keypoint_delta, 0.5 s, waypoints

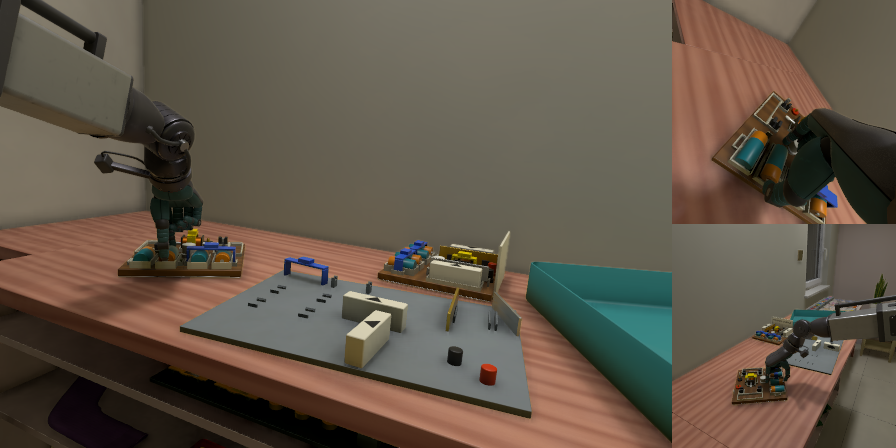R -287 195 743, 0 100 0, -18 0 98, 34, tips 15 10 122, 15 84 123, 7 34 80, -8 30 72, -18 31 63. Base. Camera 244, 1 18 98, 100 -6 0

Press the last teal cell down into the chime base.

R502484489499500504501500495t500502500i500499500m500503506r500502506l500501508 B500500500
